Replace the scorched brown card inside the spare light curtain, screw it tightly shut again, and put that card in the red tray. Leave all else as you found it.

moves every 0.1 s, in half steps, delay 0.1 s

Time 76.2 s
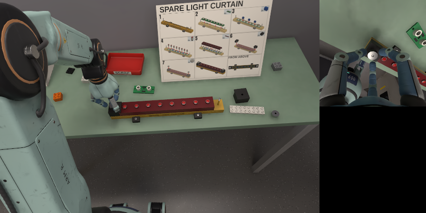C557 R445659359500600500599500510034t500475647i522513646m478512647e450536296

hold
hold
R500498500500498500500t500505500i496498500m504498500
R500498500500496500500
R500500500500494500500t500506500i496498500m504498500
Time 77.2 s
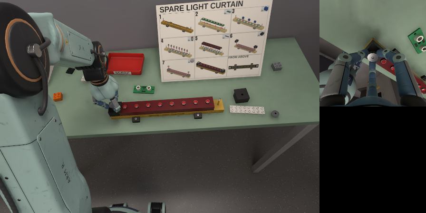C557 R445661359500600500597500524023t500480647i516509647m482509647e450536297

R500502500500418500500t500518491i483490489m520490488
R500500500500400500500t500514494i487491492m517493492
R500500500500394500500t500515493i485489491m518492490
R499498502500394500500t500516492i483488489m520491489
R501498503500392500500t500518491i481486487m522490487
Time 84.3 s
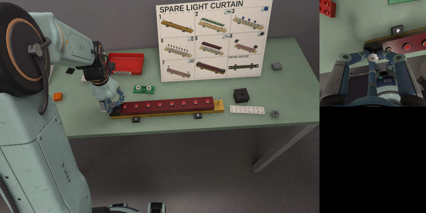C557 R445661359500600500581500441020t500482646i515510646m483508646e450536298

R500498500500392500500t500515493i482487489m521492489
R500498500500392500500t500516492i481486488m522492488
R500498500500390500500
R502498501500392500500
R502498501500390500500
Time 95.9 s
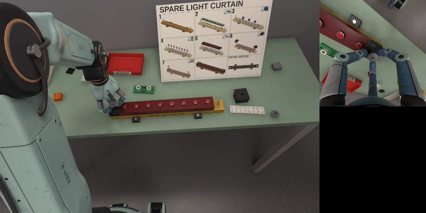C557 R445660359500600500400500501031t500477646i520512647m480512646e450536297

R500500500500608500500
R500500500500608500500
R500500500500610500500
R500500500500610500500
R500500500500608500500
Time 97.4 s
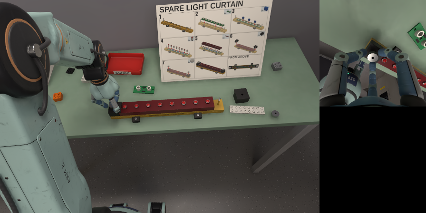C557 R445660359500600500600500500032t500476646i520512647m479512647e450536297

R500500500501610498500
R500500500501608498500
R500500500500610500500
R500500500500602500500
R500500500500562500500
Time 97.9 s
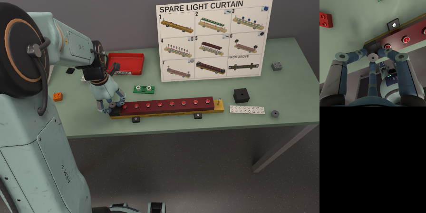C557 R445660359500600500551500414032t500476646i520512647m479512647e450536297

R500500500500522500500
hold
hold
R500500500500496500500t500505500i496498500m504498500
hold
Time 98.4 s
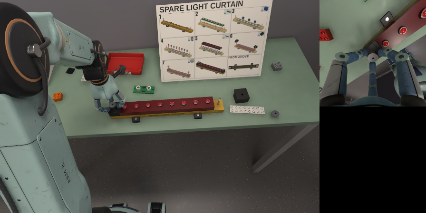C557 R445660359500600500534500406032t500476646i520512647m479512647e450536297

R500500500500496500500t500505500i495498500m504498500
R500500500500494500500t500505500i499500500m504498500
R500500500500490500500t500505500m501500500
R500500500500482500500t500503498i494496497m506497497
R500500500500462500500t500509495i485491492m513493493
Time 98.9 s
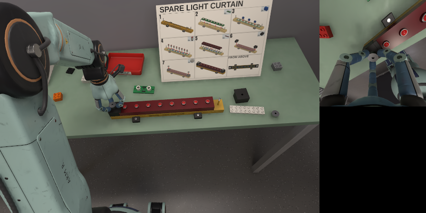C557 R445660359500600500541500409023t500482647i518511647m482510647e450536297

R501500498500442500500t500511494i483489491m516491491
R500500500500420500500
R500498500500400500500m516492492
R498498499500392500500t500513493i483489490m518492490
R500500500500392500500t500515493i481488489m520490489
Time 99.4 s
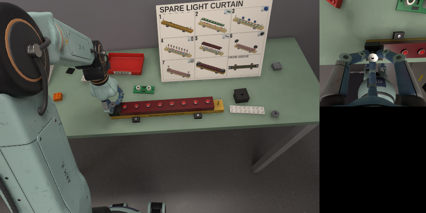C557 R445660359500600500591500459021t500482646i515510646m483509646e450536297

R500498500500392500500t500516492i480486488m521489488
R500498500500390500500
R500498500499390502500
R501498498499392502500
R500498500500392500500
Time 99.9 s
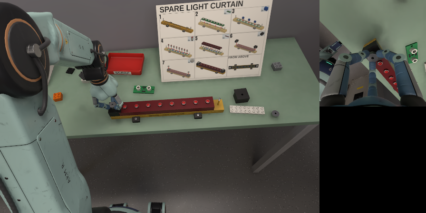C557 R445660359500600500582500557020t500483646i515509646m483509646e450536297

R500498500500390500500
R500498500500390500500
R500500500500390500500
R500498500500390500500
R502498501500392500500
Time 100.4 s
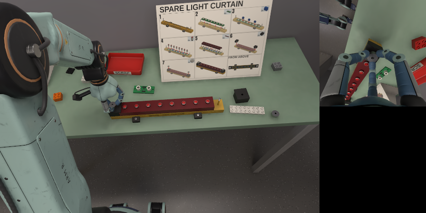C557 R445660359500600500491500600020t500483646i515509646m483509646e450536297

R502500501500394500500
R500498500500392500500
R500498500500390500500
R500500500500392500500
R500500500500390500500
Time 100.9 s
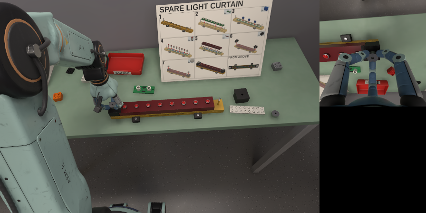C557 R445660359500600500410500544020t500483646i515509646m484509646e450536297

R500498500500390500500
R499500502500392500500
R499500502500390500500
R500498500502392501500
R500500500502392501500
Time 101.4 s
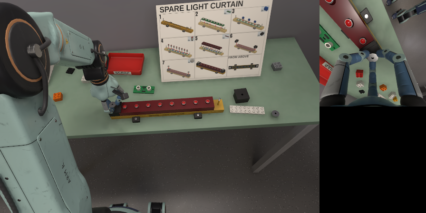C557 R445660359500600500417500444020t500483646i516509646m484509646e450536297

R499500502500392500500
R499498502500398500500
R500498500500438500500
hold
R500500500500496500500
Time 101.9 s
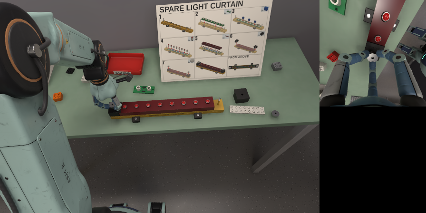C557 R445660359500600500482500402020t500483646i516509646m484509646e450536297

hold
hold
R500500500502504501500t500512494i485489491m516493492
R500500500502506501500t500504498i495496497m506497497
R500498500500510500500t500499500i501501500m499500500
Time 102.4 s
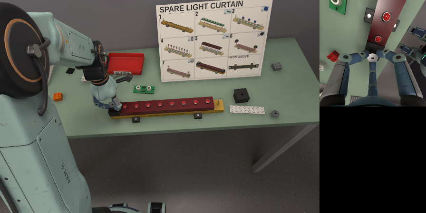C557 R445660359500600500481500402020t500482646i516509647m484509646e450536297

R499500502498518499500t500497500i502502500m497501500
R500500500500536500500t500496500i503502500m496502500
R500500500500558500500
R500500500500582500500i502501500m499501500
R500500500500596500500t500498500i502501500
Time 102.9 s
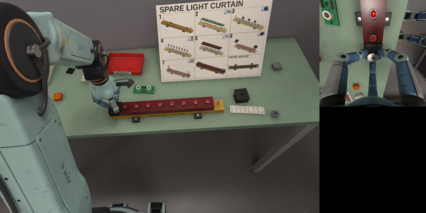C557 R445660359500600500448500415029t500478646i519511647m480511646e450536297

R500500500500604500500
R500500500500606500500m499500500
R500500500500608500500
R498500499500606500500
R498500499500606500500
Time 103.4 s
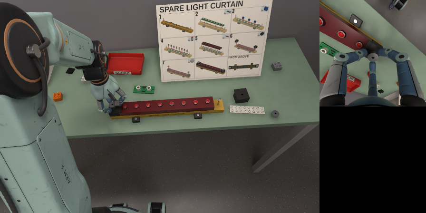C557 R445660359500600500400500499032t500476646i521512647m479512646e450536297

R500500500499606502500
R500500500499606502500
R500500500498606499500
R500500500498606499500
R500500500500606500500
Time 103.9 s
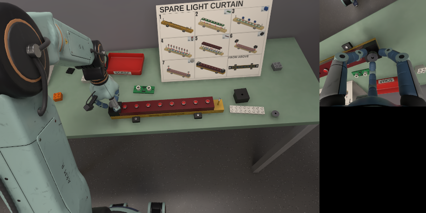C557 R445660359500600500446500584032t500476646i521512647m479512646e450536297

R500500500500606500500
R500500500500604500500
R500500500500608500500
R500500500500606500500
R500500500500606500500
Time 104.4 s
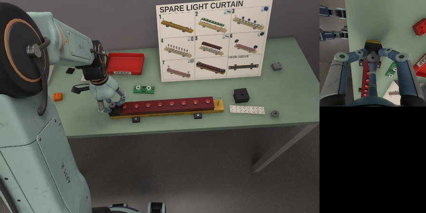C557 R445660359500600500543500590032t500476646i521512647m479512646e450536297

R500500500500606500500
R500500500500606500500
R500500500500606500500
R500500500500604500500
R500500500501606498500
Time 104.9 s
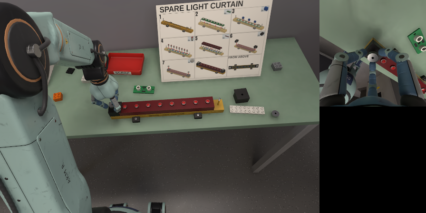C557 R445660359499600500599501511032t500476646i521512647m479512646e450536297

R500500500501606498500
R500500500500606500500
R502500501500606500500
R502500501500598500500
R500500500500560500500
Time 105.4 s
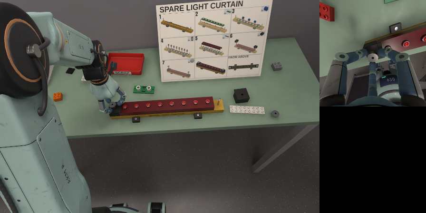C557 R445660359500600500562500422032t500476646i521512647m479512646e450536297

R500500500500522500500
hold
hold
R500500500500496500500t500504500i495497500m504498500
R498500499500494500500
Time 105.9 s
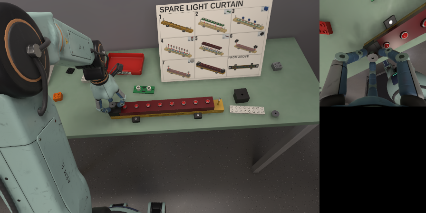C557 R445660359500600500547500412032t500476646i521512647m479512646e450536297

R498500499500494500500t500504500i495497500m504498500
R500500500500494500500t500504500i495497499m504498500
R500500500500490500500t500504500i499499499m501500500
R500500500500484500500t500501500i497498499m502499499
R500500500500464500500t500506497i489493495m510495495
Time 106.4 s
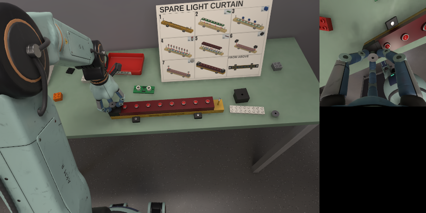C557 R445660359500600500554500416024t500481647i517510647m482510647e450536297

R500500500500442500500t500512493i481488489m518490490
R500500500500416500500t500516491i478486486m522488487
R500500500500396500500
R500498500500386500500
R500498500500386500500i480486487
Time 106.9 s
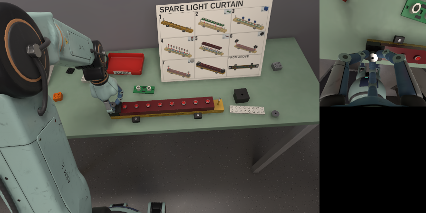C557 R445660359500600500597500474020t500482646i515510646m484509646e450536297

R500498500500384500500
R500498500500386500500
R500498500499384502500
R500498500499386502500
R500498500500386500500
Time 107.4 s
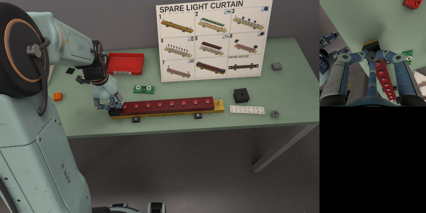C557 R445660359500600500567500574020t500482646i515510646m484509646e450536297

R500498500500382500500
R500498500500382500500i481485487
R500498500500384500500
R500498500500386500500
R501498498500386500500
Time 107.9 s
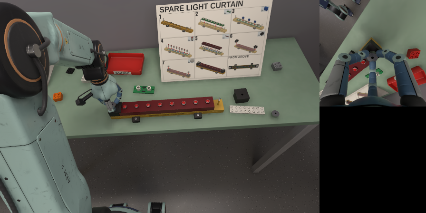C557 R445660359500600500464500593020t500482646i515509646m485509646e450536297

R501498498500384500500
R501498498500384500500
R500498500500386500500
R502498501500384500500
R502500501500384500500t500516492m518488489
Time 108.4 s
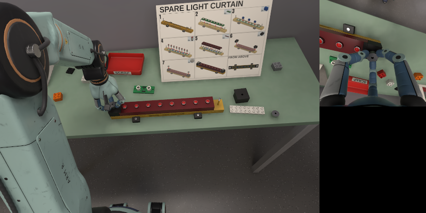C557 R445660359500600500401500510020t500482646i516508646m485509646e450536297

R500500500500386500500
R500500500500388500500
R502500501500384500500
R502500501502384501500
R500500500502394501500
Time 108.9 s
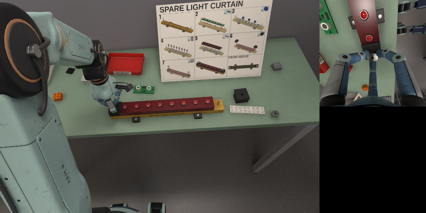C557 R445660359500600500445500416020t500482646i516508646m485509646e450536297

R500496500500432500500
R499494502
Rt500514493i483489490m515489491
R500498500t500511495i486490492m511491493
hold
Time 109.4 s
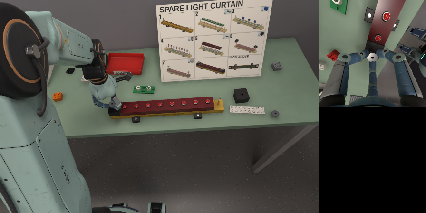C557 R445659359500600500483500402020t500482646i516508646m485509646e450536297

hold
Rt500512494
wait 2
R500484500
R500468500
R498452499500506500500t500513494i485490492m513490493
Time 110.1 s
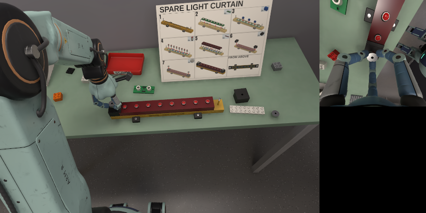C557 R445658359500600500482500402020t500481646i516508646m484508646e450535296

R494444500500516500500i486491492m511491493
R486460499500542500500
R477484498498568499500
R473498498498582499500t500514493i485489491m514490492
R471502497498590499500t500516492i483488489m516489490
